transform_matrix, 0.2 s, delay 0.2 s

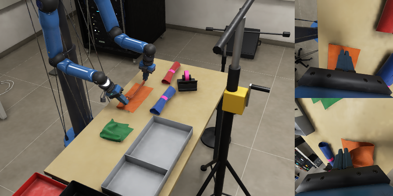R 461 -174 65, 52 28 -81, -84 1 -54, 5. L 456 88 72, -21 0 -98, 98 -1 -21, 2. Base. Camera 1289 -1346 1165, -40 69 -60, 89 46 -6
right matrix: 0.144 -0.843 0.518 0.461 -0.961 0.007 0.278 -0.174 -0.238 -0.537 -0.809 0.065; gripper: 0.005
left matrix: 0.006 0.978 -0.207 0.456 1.000 -0.005 0.004 0.088 0.003 -0.207 -0.978 0.072; gripper: 0.002
base: 0.000 0.000 0.000

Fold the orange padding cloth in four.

right matrix: 0.169 -0.824 0.541 0.475 -0.950 0.009 0.311 -0.173 -0.261 -0.567 -0.781 0.047; gripper: 0.000
left matrix: 0.006 0.973 -0.230 0.471 1.000 -0.005 0.003 0.090 0.002 -0.231 -0.973 0.049; gripper: 0.000
